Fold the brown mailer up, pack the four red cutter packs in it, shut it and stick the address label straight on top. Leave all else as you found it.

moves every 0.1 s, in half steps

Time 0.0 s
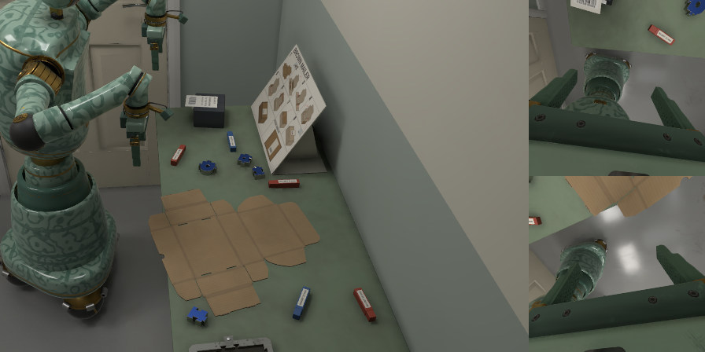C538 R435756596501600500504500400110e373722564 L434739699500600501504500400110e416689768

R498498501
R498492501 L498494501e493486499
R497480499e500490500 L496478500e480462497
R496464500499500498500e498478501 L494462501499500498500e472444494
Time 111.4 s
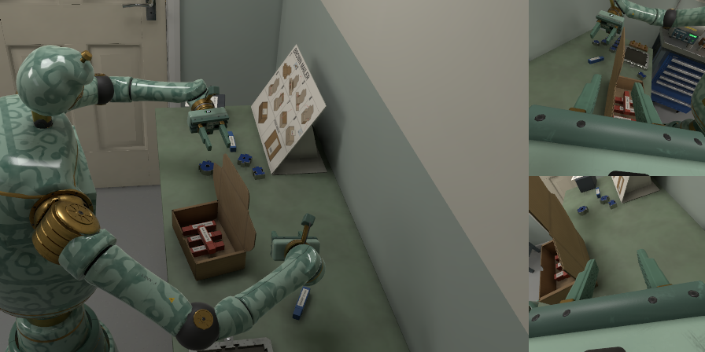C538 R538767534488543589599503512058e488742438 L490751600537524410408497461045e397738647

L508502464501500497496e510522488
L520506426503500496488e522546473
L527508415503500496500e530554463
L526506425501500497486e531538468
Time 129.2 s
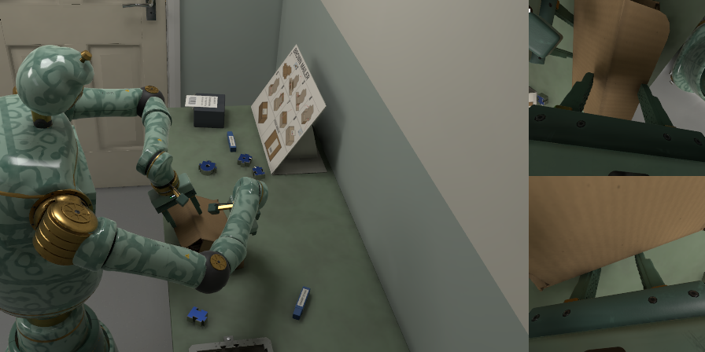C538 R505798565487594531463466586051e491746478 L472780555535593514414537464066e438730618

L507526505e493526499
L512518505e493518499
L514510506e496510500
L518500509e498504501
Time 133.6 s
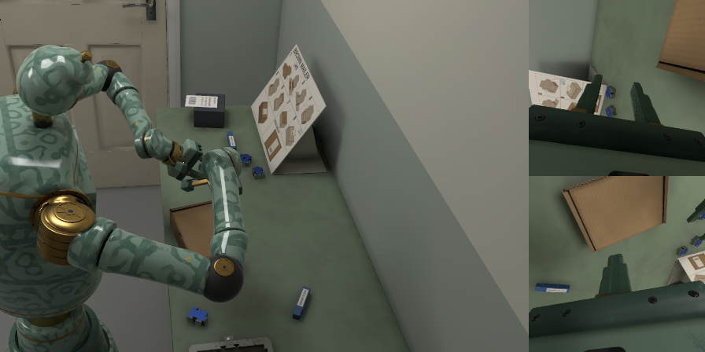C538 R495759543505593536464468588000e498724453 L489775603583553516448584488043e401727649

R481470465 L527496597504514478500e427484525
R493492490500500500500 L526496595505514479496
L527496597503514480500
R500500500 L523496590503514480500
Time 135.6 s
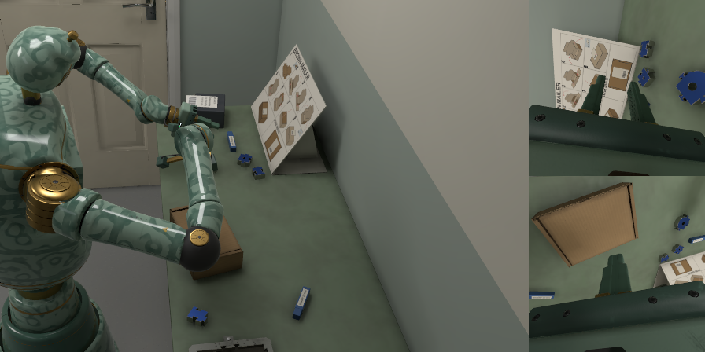C538 R480755563507593536464469588000e486722471 L483774655594534505466594498034e373725676

B495550499
B495553499
B495554499
B495555499
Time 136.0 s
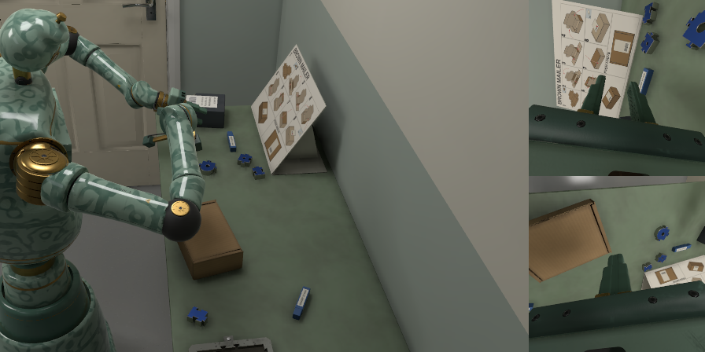C538 R468755584508593536464469588000e474721491 L472774675594534505466594498034e362725696

B494555499
B494555499
B495554499
B495552500
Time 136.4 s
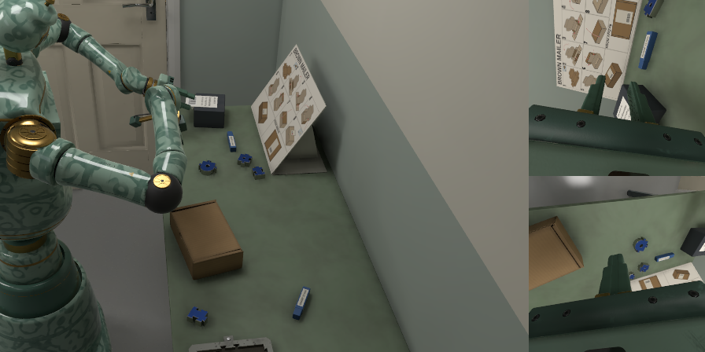C538 R457755605508593536464469588000e462721512 L461774696594534504466594498034e351725718

B495549500
B496546499
B496542499
B496538500
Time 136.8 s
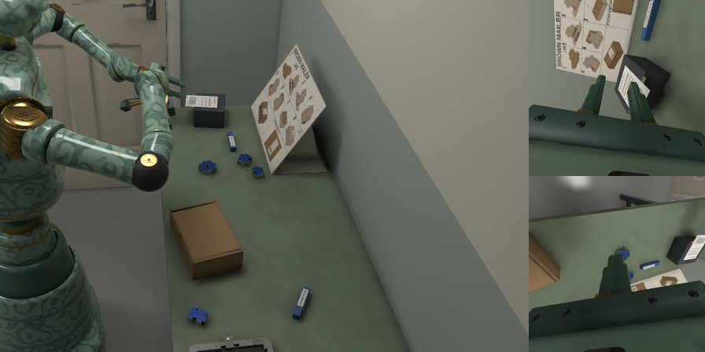C538 R447755622508593536464469588000e452721530 L451774714594534504466594498034e341725736

B497533500
B498528499
B498523499
B498517500
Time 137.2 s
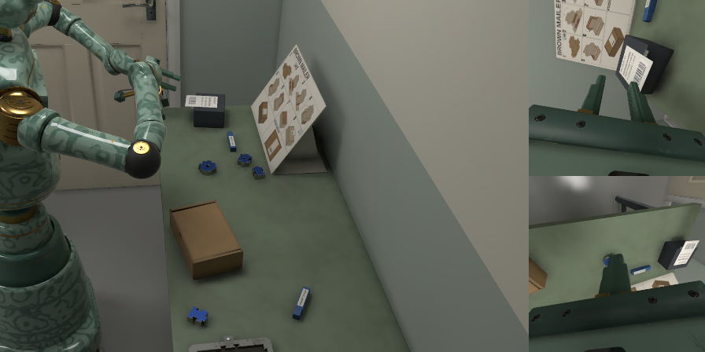C538 R442755633508593536464469588000e446721542 L446774724594534504466594498034e335725747

B499510500
B500504500
hold
hold
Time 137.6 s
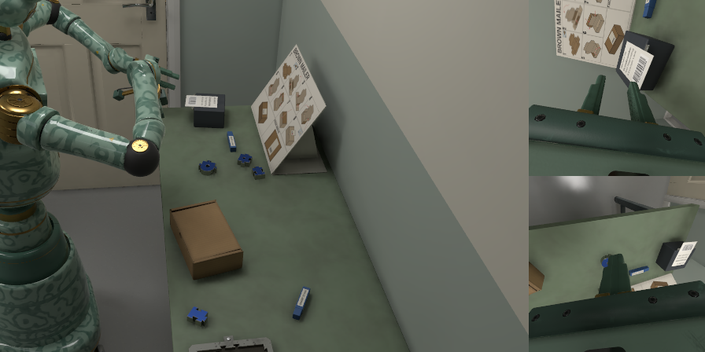C538 R441755634508593536464469588000e445721544 L445774725594534504466594499034e334725750

hold
hold
L504528498
L511558494
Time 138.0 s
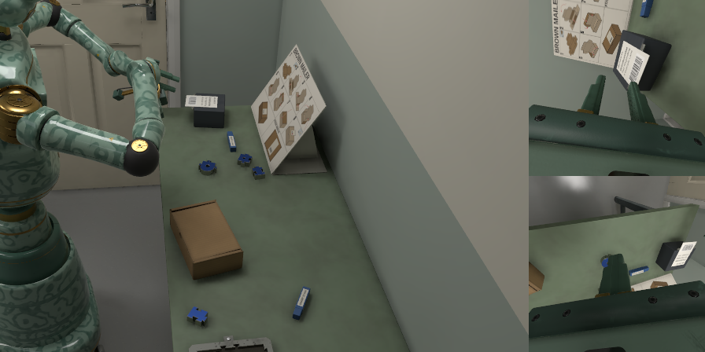C538 R441755634508593536464469588000e445721544 L446779725594534504466594499034e334727749

L516566496
L523560497500500500496
L542540498
L555518500
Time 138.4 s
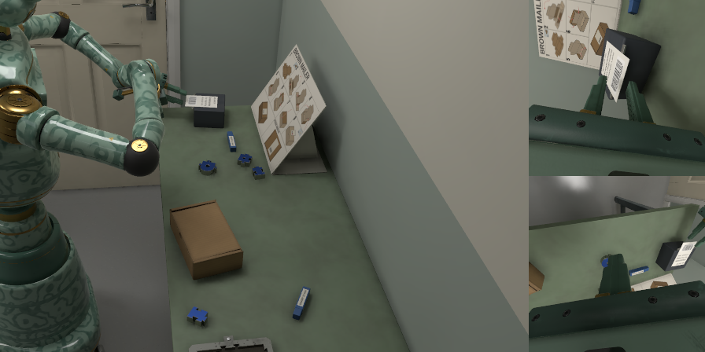C538 R441755634508593536464469588000e445721544 L454790725594534504466594499030e341736745

L537506501
hold
hold
L497496499500500500470
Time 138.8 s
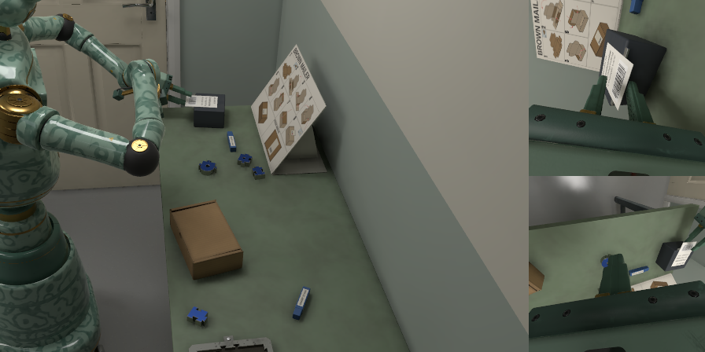C538 R441755634508593536464469588000e445721544 L457790725594534504466594499030e345737744

hold
hold
hold
hold
hold
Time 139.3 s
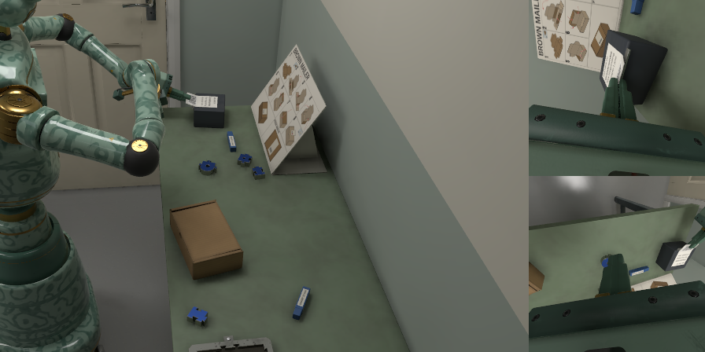C538 R441755634508593536464469588000e445721544 L457790725594534504466594499000e345737744

hold
hold
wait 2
L497496499
L493472499e497472511
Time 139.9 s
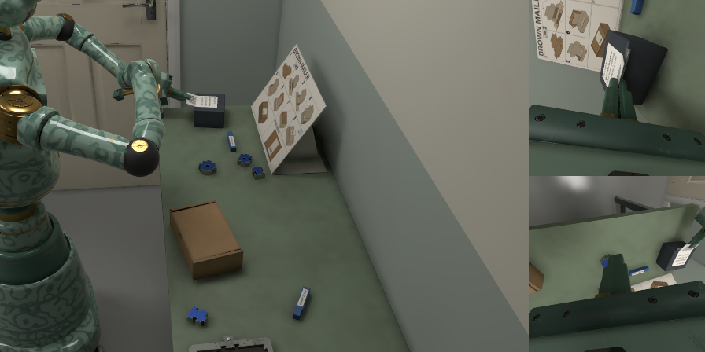C538 R441755634508593536464469588000e445722544 L457790725594534504466594499000e345737744

L486444499
L475432500
L470434498
L468438499
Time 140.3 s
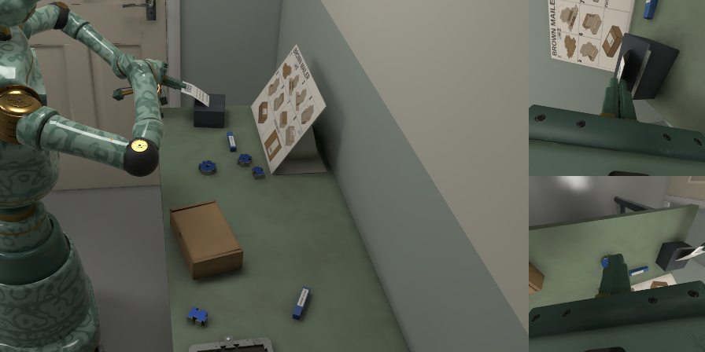C538 R441755634508593536464469588000e445722544 L452777725594534504466594499000e340727748

L470442498500502500500
L481464499
hold
hold
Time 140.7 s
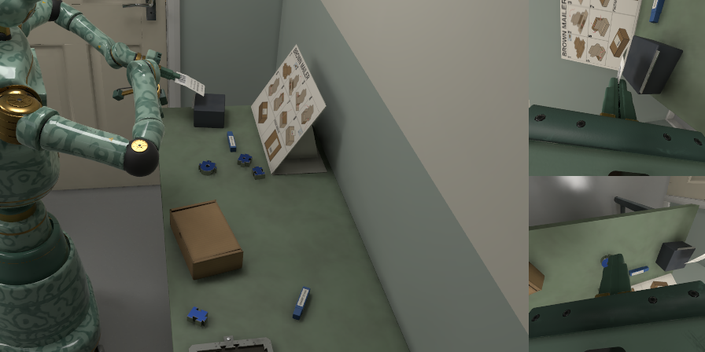C538 R441755634508593536464469588000e445722544 L448769724594534503466594499000e336722750

hold
hold
hold
B500498500
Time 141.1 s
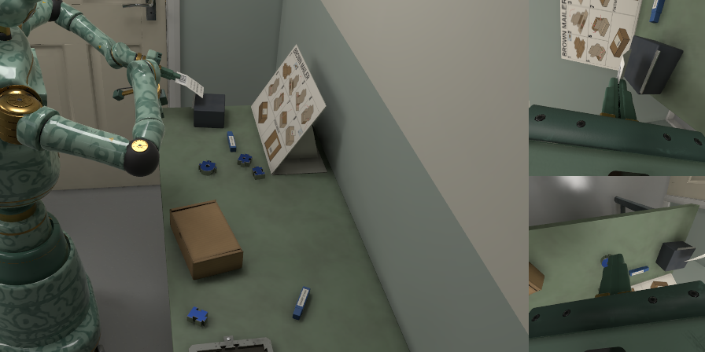C538 R441755634508593536464469588000e445722544 L448769724594534503466594499000e336723750

B499494500
L499498498 B498487500
B497480500
B497473500
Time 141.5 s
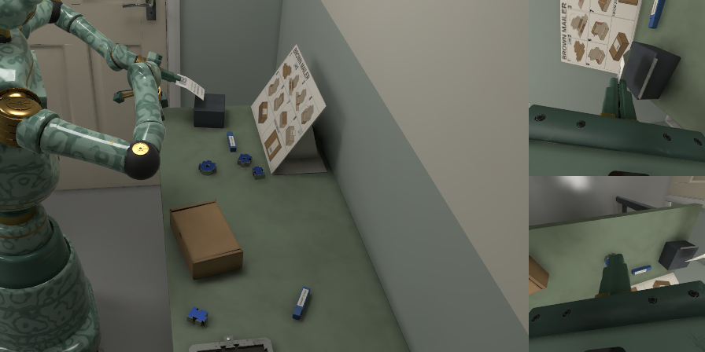C538 R442755629508593536464469588000e446721539 L449769720594534503466594499000e337722745

B496468500
B495462500
B494457500
B493452500
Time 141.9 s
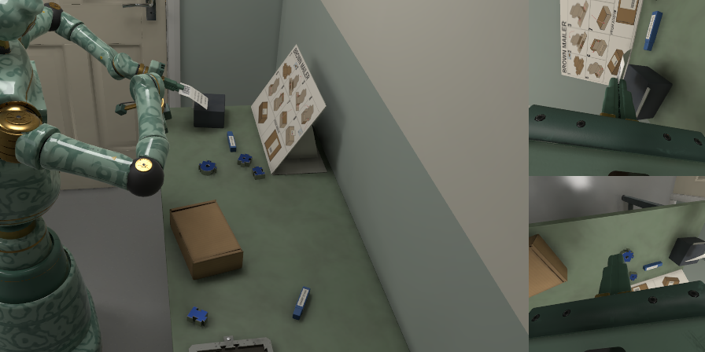C538 R447755613508593536464469588000e451722523 L454769704594534503466594499000e341722729

B493449499
B493446499
B493445500
B492443500
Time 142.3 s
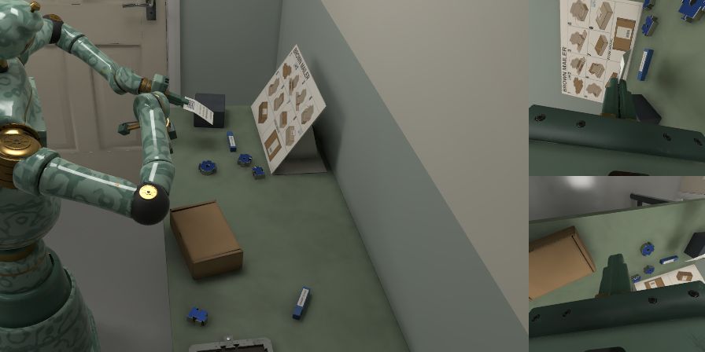C538 R453755589508593536465469588000e457722500 L460769680594534503466594499000e348722706

B492442500
B492442500
B493444500
B493446500
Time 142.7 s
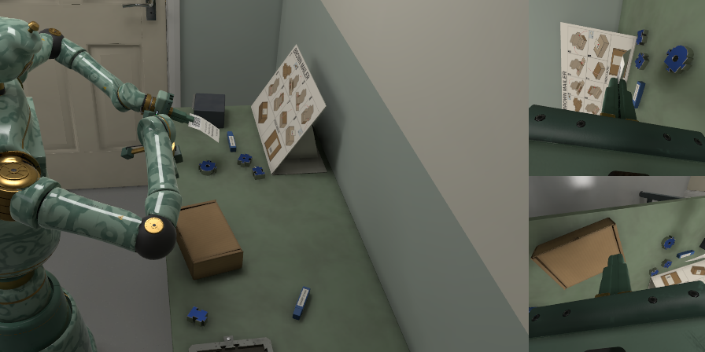C538 R460755564508593536465469588000e464722475 L467769655594534503466594499000e355722681

B493449500
B494452499
B494456499
B495462500
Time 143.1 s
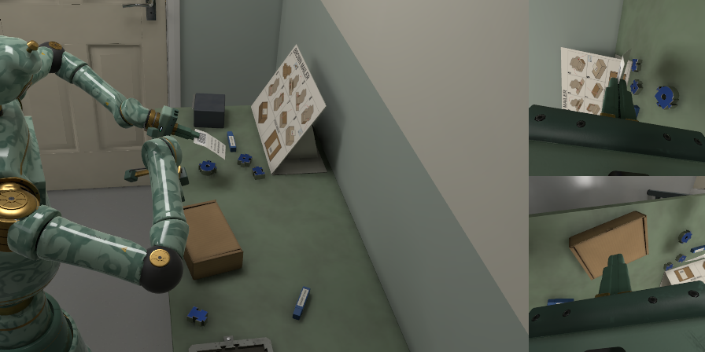C538 R466755543508593536465469588000e469722453 L473769633594534503466594499000e360722660

B496467500
B496473500
B497479500
B498486500
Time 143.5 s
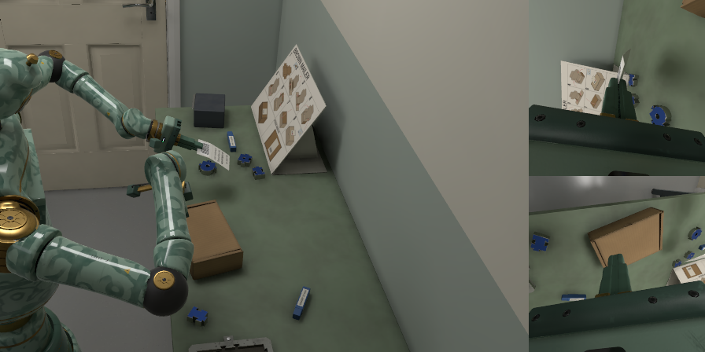C538 R469755531508593536465469588000e472722441 L476769621594534503466594499000e364722648

B499493500
hold
hold
hold
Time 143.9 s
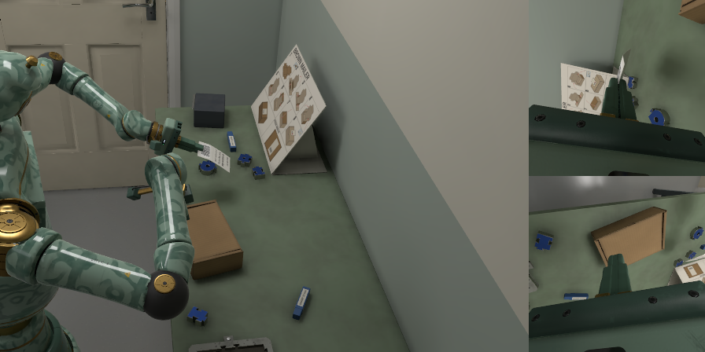C538 R469755529508593536465469588000e473722440 L476769620594534503466594499000e364722646

hold
R513506516 L497502461501492497500
R528514535 L493506422502486492500
R535518540 L492508409502484492500
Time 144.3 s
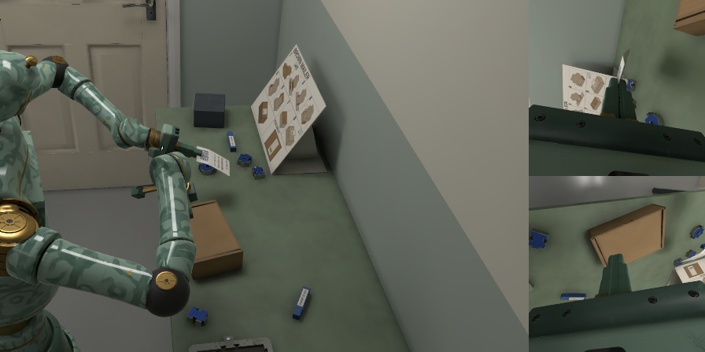C538 R472757533508593536465469588000e473723443 L476769612594532508468595498000e368726644

R534518539 L491506407502484490500
R531516538500498500500 L491506407503484489500e560558464
R532516539 L491506410502482492500e563564453
R533516541 L492506412502482492500e560574443
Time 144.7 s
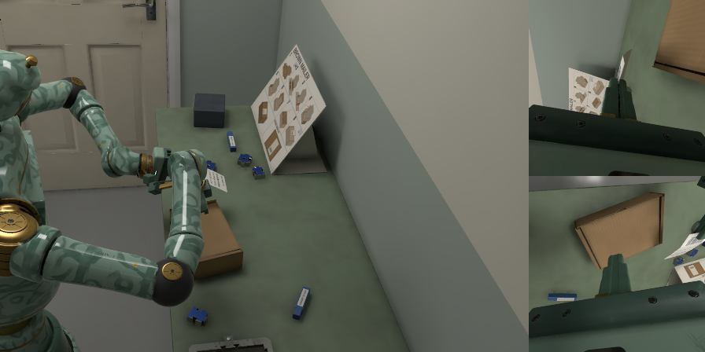C538 R480761542507593535464469588000e474726452 L474771591595525521475597495000e380739636

R533516541501500497500 L492506412503484489500e554580431
R535516540 L491504410503484489500e548582420
R532516539 L491506410502484492500e542580408
R532516539502498499500 L495510410502484492500e536574402
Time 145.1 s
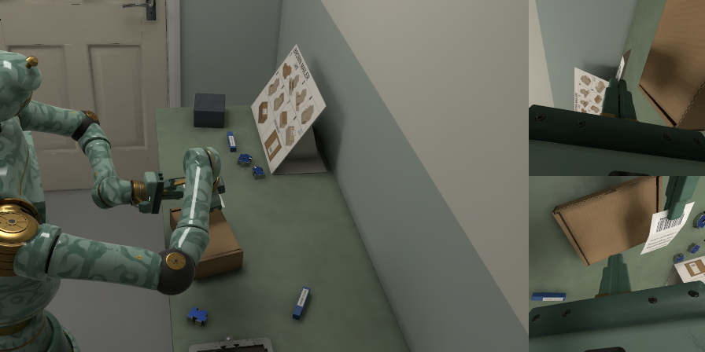C538 R488765551507593535464470588000e474728461 L472772572593518533483598494000e391757619

R532514539 L503514412502486492500e532562399
R534516539 L514524416502492495500e530544407
R531516538 L521532423e528526420
R519508524 L514520454
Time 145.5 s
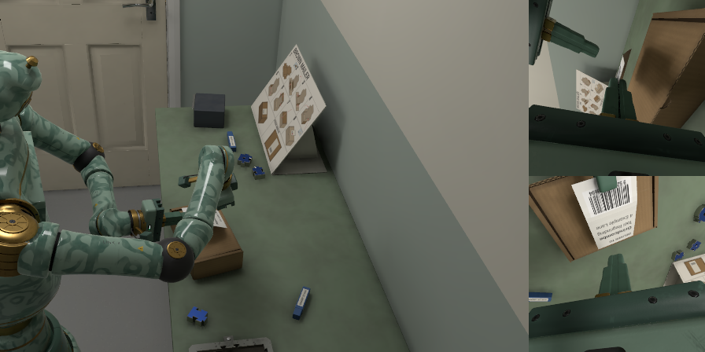C538 R495768560507593536463469588000e472730471 L474778553591514539487599494000e398768598

L504506486
hold
R498500501
L500500500500500500500
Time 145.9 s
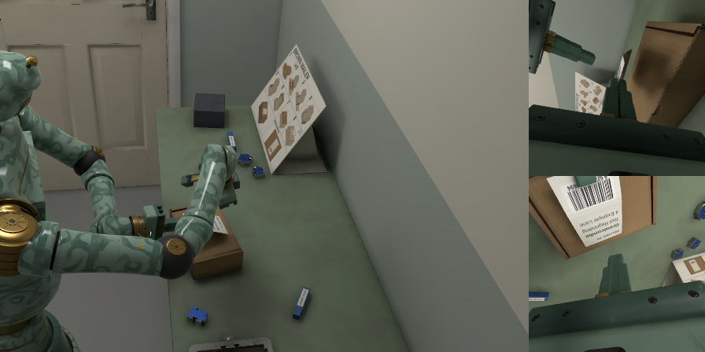C538 R496768561507593536463469587000e472730472 L475778551591514539487599494000e398768596

hold
R497514499 L503512501
R493544499 L508534502
R490566498 L505550502
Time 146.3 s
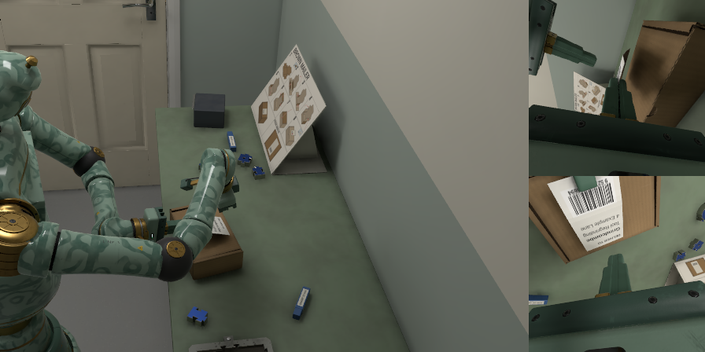C538 R495773561507593536463469588000e471733472 L476782551591514539487599495000e398768596

R492570498 L497556499
R494566497 L492544498
R495560498 L495518498
R497550499
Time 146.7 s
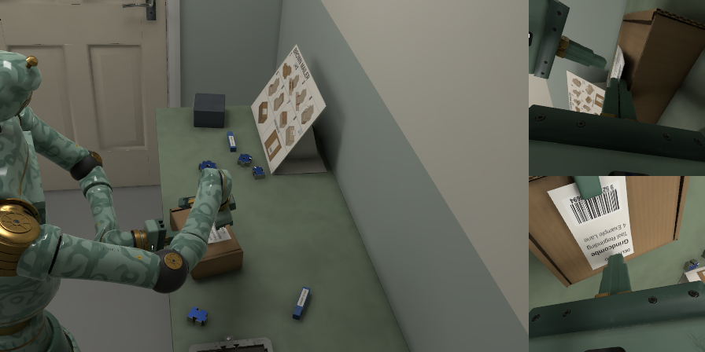C538 R494788560507593536463469588000e469741471 L475791551591514539487599495000e396770594

R500536500 L500500500
R500520500
hold
hold
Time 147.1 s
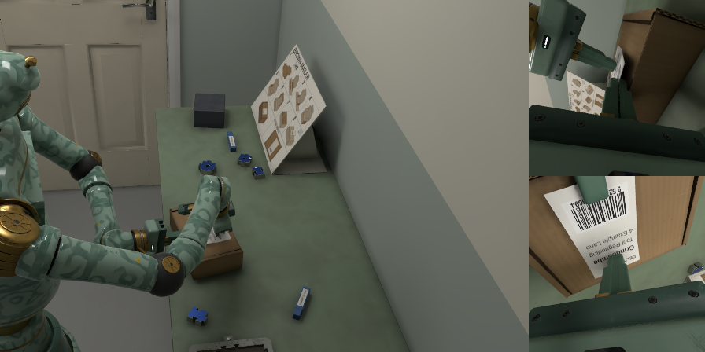C538 R494792560507593537463468587000e468743471 L475791551591514539487599495000e396770594

hold
hold
hold
hold
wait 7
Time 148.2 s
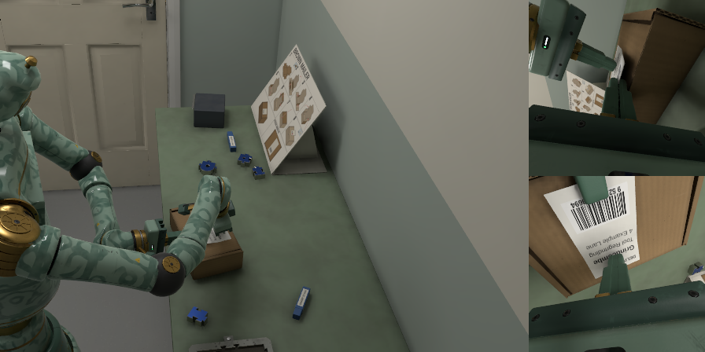C538 R494792560507593537463469587000e468743471 L475791551591514539487599495000e396770594

L500492500500500500512e506494503
L500486500
hold
L494496497
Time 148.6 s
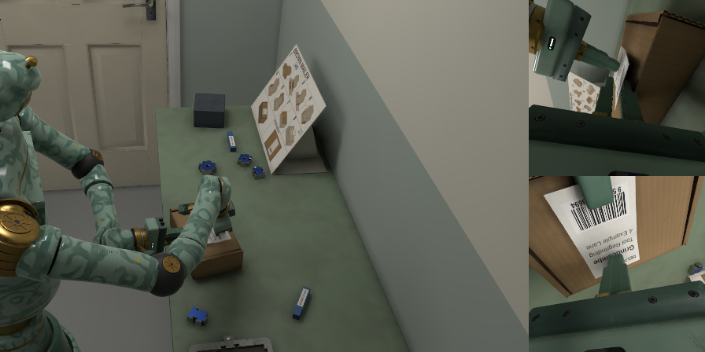C538 R494792560507593537463469587000e468743471 L476789551591514539487599495012e397769595

L473496487498502505500
R500512500497500499500 L450498479495502512500
R500502500493500499500 L448510478491500518500
R503492501486500499500 L457524478490498524500
